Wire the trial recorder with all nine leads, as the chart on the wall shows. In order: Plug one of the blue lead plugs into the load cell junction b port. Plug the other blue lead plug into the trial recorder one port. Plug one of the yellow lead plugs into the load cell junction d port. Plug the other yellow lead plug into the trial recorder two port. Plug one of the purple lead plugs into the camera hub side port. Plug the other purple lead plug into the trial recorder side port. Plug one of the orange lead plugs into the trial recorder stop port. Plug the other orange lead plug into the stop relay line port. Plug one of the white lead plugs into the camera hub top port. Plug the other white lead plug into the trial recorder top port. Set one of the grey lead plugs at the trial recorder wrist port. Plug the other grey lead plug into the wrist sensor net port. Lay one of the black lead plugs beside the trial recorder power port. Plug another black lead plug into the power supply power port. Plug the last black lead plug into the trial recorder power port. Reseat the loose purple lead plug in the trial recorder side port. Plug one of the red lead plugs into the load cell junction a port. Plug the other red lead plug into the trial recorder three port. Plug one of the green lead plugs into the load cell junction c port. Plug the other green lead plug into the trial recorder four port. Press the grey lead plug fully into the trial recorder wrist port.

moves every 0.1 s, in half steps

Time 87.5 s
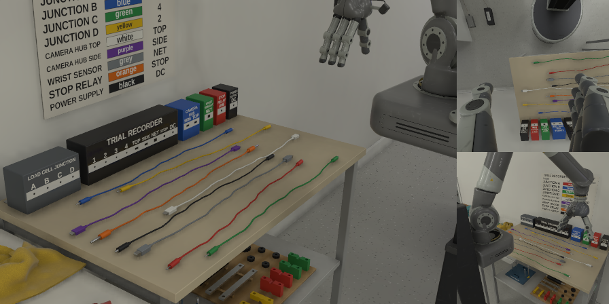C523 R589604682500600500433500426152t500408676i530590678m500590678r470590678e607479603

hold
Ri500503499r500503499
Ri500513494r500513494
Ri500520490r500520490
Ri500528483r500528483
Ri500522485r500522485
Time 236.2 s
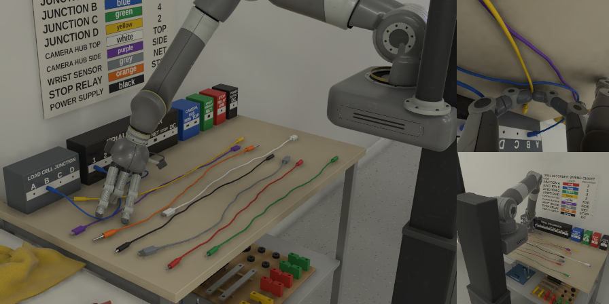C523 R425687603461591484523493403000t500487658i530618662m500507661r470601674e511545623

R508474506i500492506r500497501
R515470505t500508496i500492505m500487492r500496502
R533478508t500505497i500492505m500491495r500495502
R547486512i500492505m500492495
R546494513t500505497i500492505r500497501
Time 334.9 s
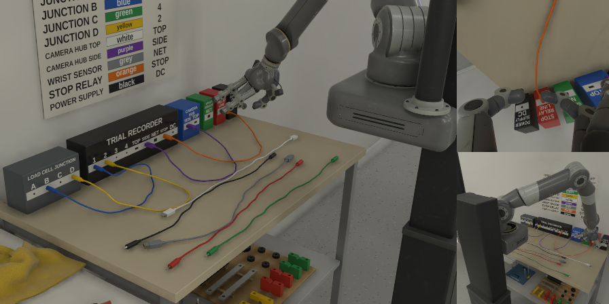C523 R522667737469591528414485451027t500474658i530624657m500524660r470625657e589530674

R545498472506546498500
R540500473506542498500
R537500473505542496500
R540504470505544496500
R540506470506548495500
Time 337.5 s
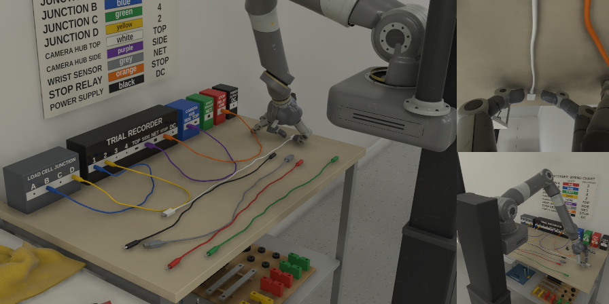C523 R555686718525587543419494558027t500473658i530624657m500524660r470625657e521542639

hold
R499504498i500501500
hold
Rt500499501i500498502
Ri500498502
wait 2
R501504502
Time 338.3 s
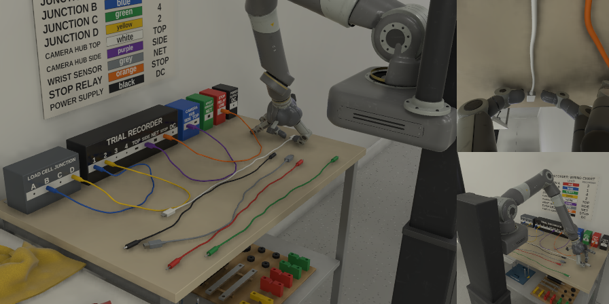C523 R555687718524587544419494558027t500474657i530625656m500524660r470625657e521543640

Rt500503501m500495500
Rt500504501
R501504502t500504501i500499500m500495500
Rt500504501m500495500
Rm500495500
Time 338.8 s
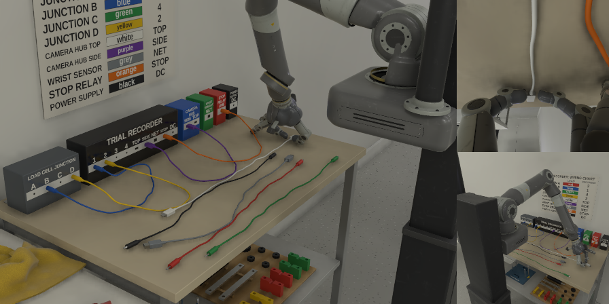C523 R555687718524587543419494558017t500478658i530625656m500518660r470625657e521543640

Rt500503501m500495500
Rt500503500m500495500
Rt500504500m500495500
Rt500504500m500495500
Rt500500499m500497498
Rt500503498i500498503m500491495r500497503
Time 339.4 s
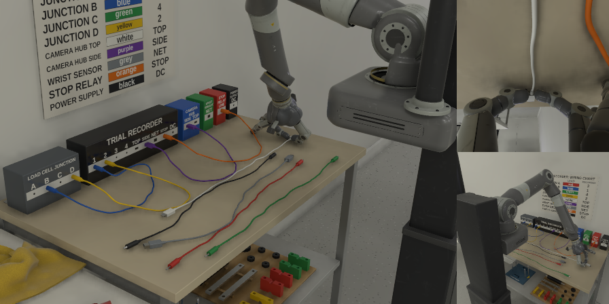C523 R555687719524587544419494558009t500480658i530625656m500513661r470625657e521543640

Rt500507496i500495505m500487491r500493506
Rt500508496i500493506m500485491r500491508
R502500499t500509496i500493506m500484491r500492506
R503496500i500493506r500492506
R504492499t500510495i500492506m500485491r500493505
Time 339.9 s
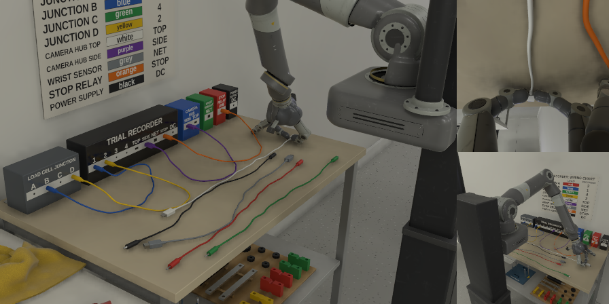C523 R555687719524587544419493558009t500480658i530621660m500512660r470610669e522542640

R503488500i500492506r500497502
R500482500i500492506
R500478500t500509495i500492505m500487493
R500476500t500506497i500492505m500492496r500502499
R500478500t500505497i500492505m500493496
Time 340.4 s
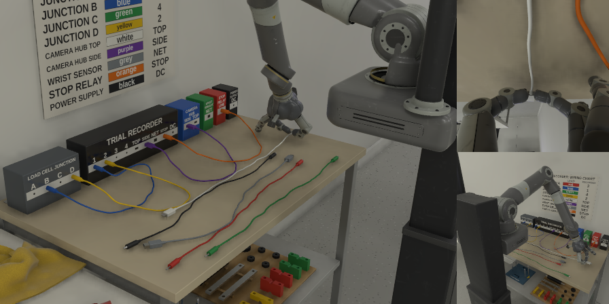C523 R555681719524587544419493558009t500480658i530609668m500512661r470606672e522538639

R500486500i500492505
R500496500i500492505
Ri500492504
Ri500492504
hold
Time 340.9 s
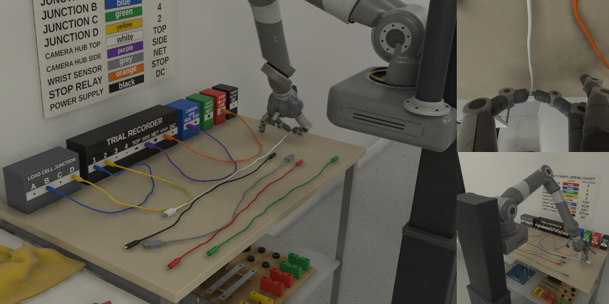C523 R555680719524587544419494558009t500480658i530597675m500512661r470607671e523536638

hold
R494488500500496500500
R489476499500490500500
R476470494500474500500
R465470490499460498500t500506497m500492496
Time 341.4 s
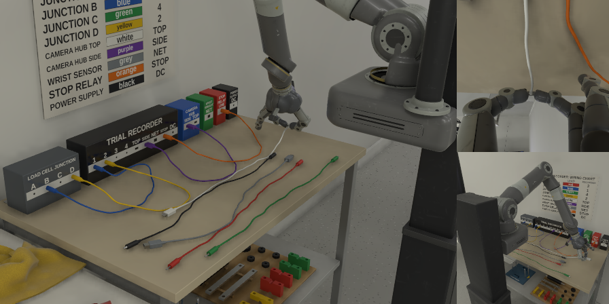C523 R552676718520587546413494549009t500480658i530595676m500512661r470607671e524531637

R454474490500450500500e535450510
R448480489500448500500t500507497m500491495
R446484489500448500500t500508496m500489494
R441488490498446501500m500488493
R438492490498446501500t500509495m500486492
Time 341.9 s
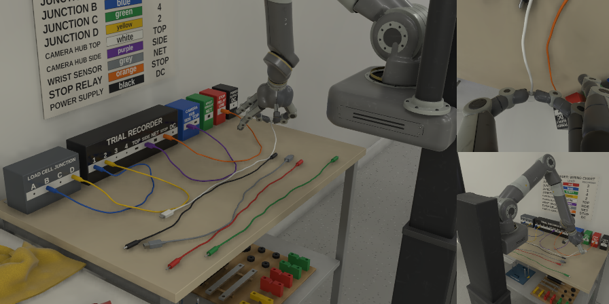C523 R537671715497587549400495502009t500480658i530595676m500512661r470608671e533521640

R437494491498446501500t500510494m500485491
R434496491498446501500
R432498492498446501500
R430500492498446501500
R428504493498446501500
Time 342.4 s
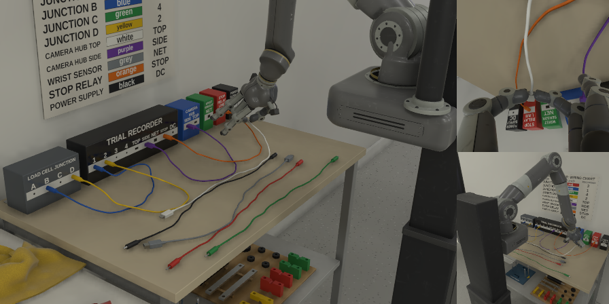C523 R516670712471587539415495448009t500480658i530595676m500512661r470608671e543518647

R422506496498446501500
R418510500498448501500
R419514504498454501500
R422516507498462501500
R432516514500478503500
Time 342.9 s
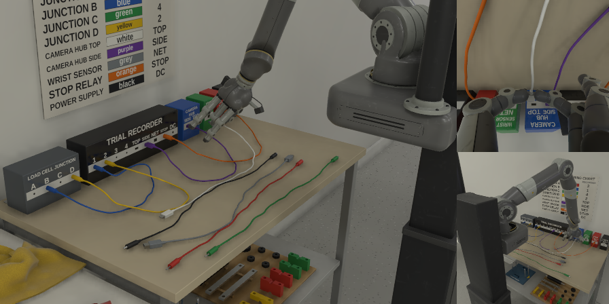C523 R494673712458588524444495417009t500480658i530595676m500512661r470608671e556525662

R446516517
R461516513i500499500m500486492
R475512511t500509495m500488493
R489506509t500508496m500489494
Rt500505497m500493496
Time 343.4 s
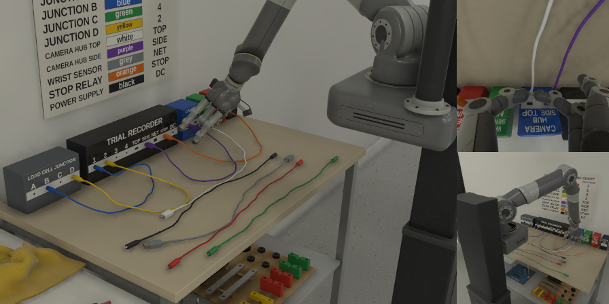C523 R486677715457587523445495417009t500480658i530594676m500512661r470608671e559533667

hold
hold
hold
R500500500
hold
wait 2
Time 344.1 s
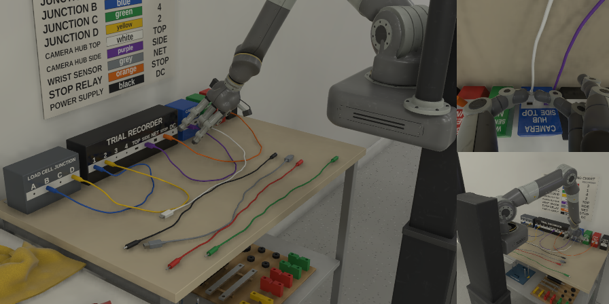C523 R486676715457587523445495417009t500480658i530594676m500512661r470608671e559533667

R494496505502500499500
R488494510503502497500
R488498508
R493500504
R498500504
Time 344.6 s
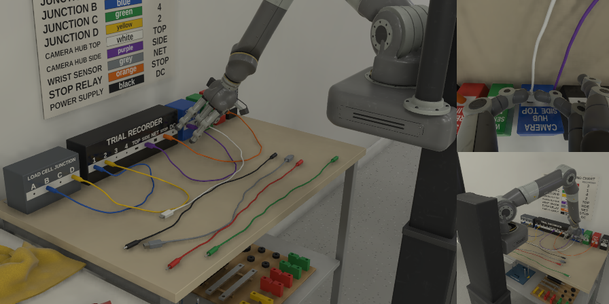C523 R484676716458587525444496417009t500480658i530594676m500513661r470608671e557533666

R497500505500498500500t500506497m500492496
R493502504500496500500t500507496m500491495
R490500506500494500500m500489494
Rt500508495m500488493
Rt500509495m500486493
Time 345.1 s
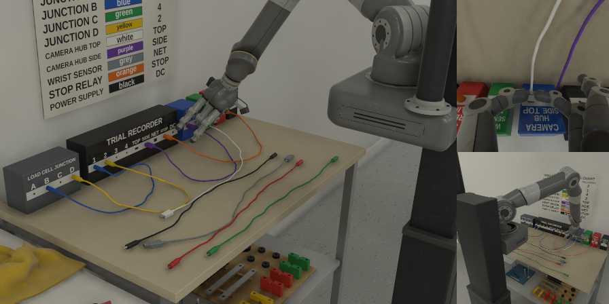C523 R484676717458588523446496416009t500480658i530594676m500513661r470608671e563536670

Rt500510494m500485491
hold
Rt500512493i500501500m500482489r500501499
R487500503500496500500t500516490i500502500m500476484
R483498504500492500500i500501500m500475484r500500499
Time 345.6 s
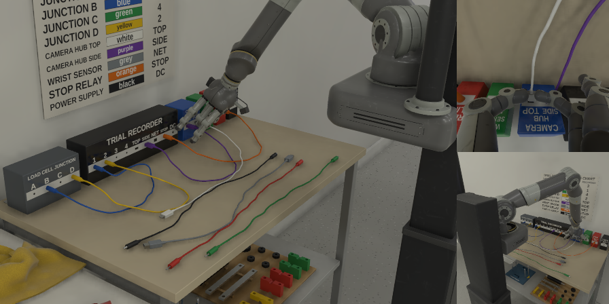C523 R484676717458588523447497415009t500480658i530596676m500513661r470608670e564537671

R480496507m500475483r500497502
R477496507500496503500i500499500r500494503
R471496506501496502500r500493504
R468496509t500516491m500474483r500496502
R465496509r500496502
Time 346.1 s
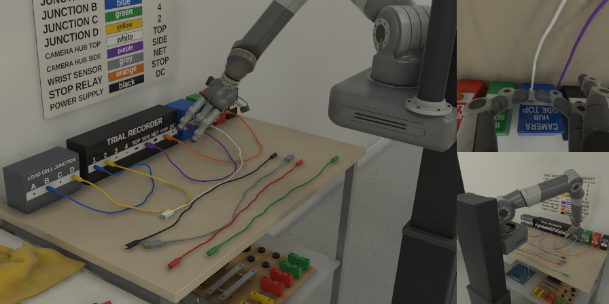C523 R483676718458588522449497414009t500480658i530595676m500513661r470601674e569540673

R464498510
hold
hold
Rr500496502
hold
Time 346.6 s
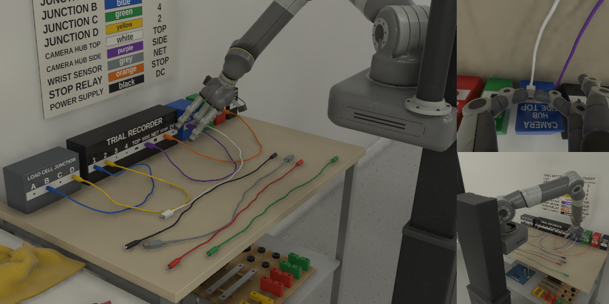C523 R481676718457588521451496413009t500479659i530595676m500512660r470600674e570542674

R483500504
R491500502
R500502500
R502502499
R502502499
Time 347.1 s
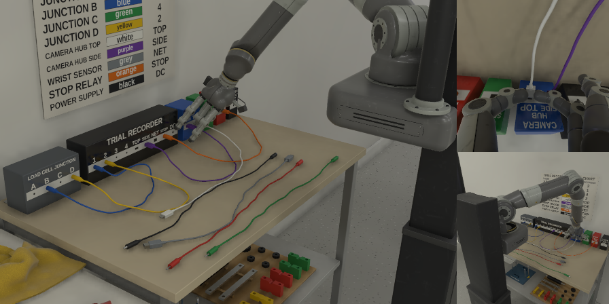C523 R481676718456587521451496413009t500479659i530595676m500511660r470599675e569541674

hold
R501500502500502500500
R501500502
hold
hold
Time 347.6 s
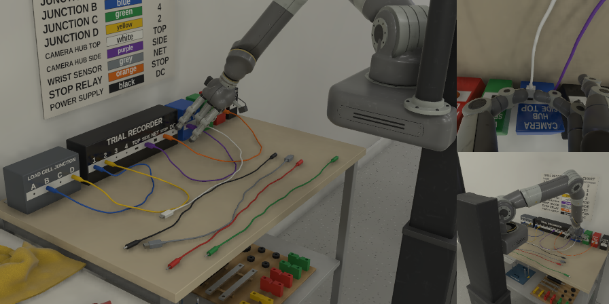C523 R482676718456587521450496413009t500479659i530595676m500511660r470598675e569540674

R512500492
R528504484
R545512479500502500500t500516490i500499500m500478485r500498501
R558520482498504501500t500513492i500497501m500483489r500497501
R557532493498506501500t500510494i500496502m500487492r500497501
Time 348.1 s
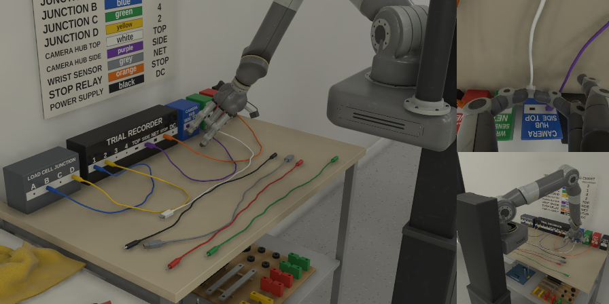C523 R493679714456587522448495415009t500479659i530593677m500511660r470595677e563533669

R549542502500506503500t500509494i500498501m500488493
R532540504498504501500t500510494i500501500m500487492r500499500
R517534501499502498500t500511493m500485490
R510530499t500513493m500482489r500501499
R505524496505498496500t500514492i500495503m500480487
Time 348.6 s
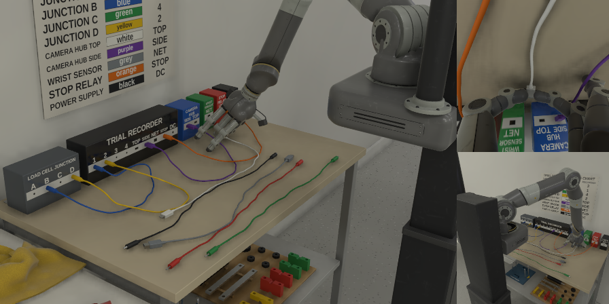C523 R498684716454586521444490417009t500479659i530601673m500512660r470593677e563537671

R503520495t500516490i500494503m500478485
Rt500517489m500476483
Rt500513492i500495502m500481488
Rt500505498i500499501m500493497
Rt500499500i500500501m500501500
Rt500498500i500500501m500502500
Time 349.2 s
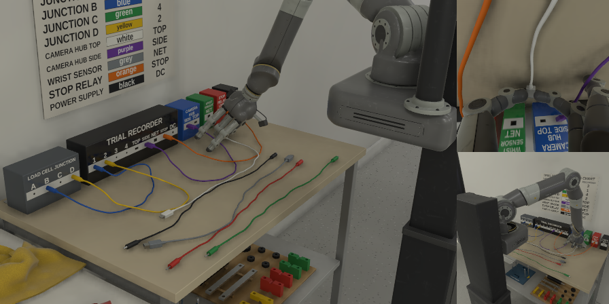C523 R498685716454586521444490418009t500479659i530603673m500512661r470594676e564537671

Rt500496500m500504500
Rt500495500i500500499m500505500
Rt500492499i500509494m500512500r500514493
Rt500496499i500512492r500520489
Ri500516489
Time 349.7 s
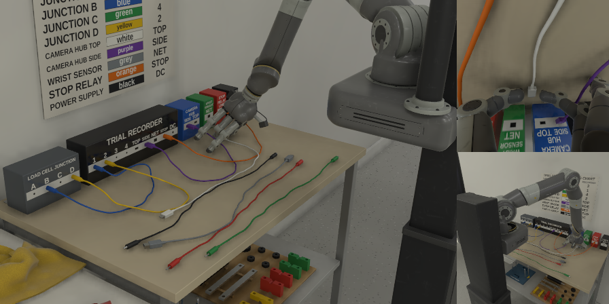C523 R499686715454586521444491417026t500472658i530610668m500522660r470605671e563538670

Rt500501500i500516488r500515490
Rt500501500i500516486r500512491
Ri500512488r500509493
Ri500503497r500505495
Ri500498503
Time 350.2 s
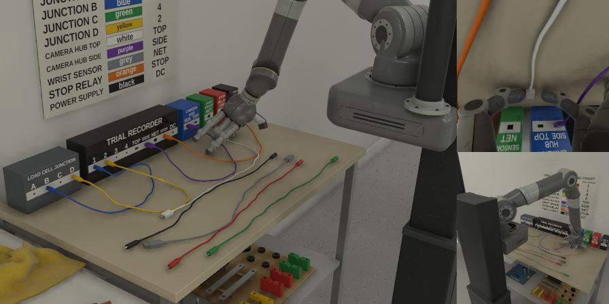C523 R498687715455587522446494416028t500473658i530628653m500525661r470623658e558538668

Ri500497503
hold
Rr500501500
Rr500501500
R507500499
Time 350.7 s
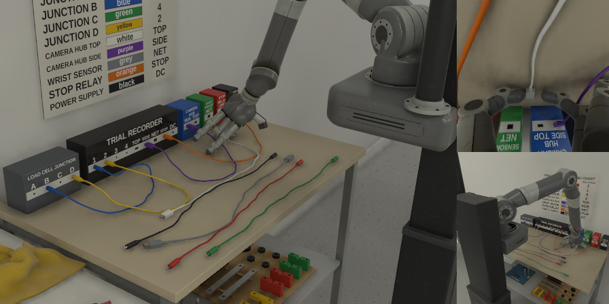C523 R498687715455587522446494416028t500473658i530622659m500525661r470625656e558537668

R511502498500498500500
R514504498i500503497
R511506498502498499500i500504496
R506506498
R502504499i500504496
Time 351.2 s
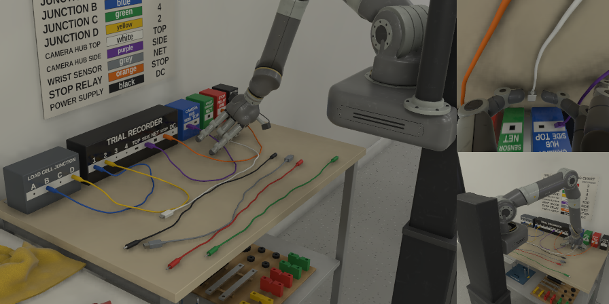C523 R501687714455587522446493416028t500473658i530623659m500525661r470625657e559537669

Ri500504495
Ri500504495
Ri500504495
Ri500504494
Ri500505494
Ri500505494
Ri500505493
Ri500506492
Rt500504500i500504495m500495500
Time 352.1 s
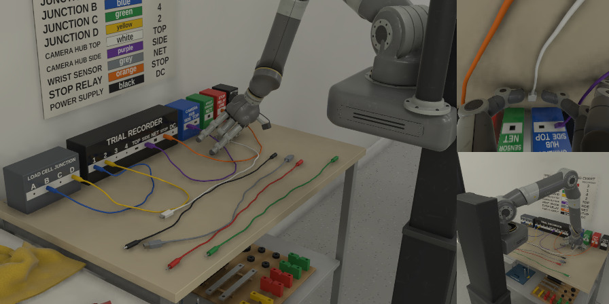C523 R501687714455587522446494416028t500474658i530625657m500525661r470625657e559537669

Ri500501499
Rt500504500m500494499
Rt500503500m500494499
Rt500503500i500501499m500495500
Rt500503500m500495500
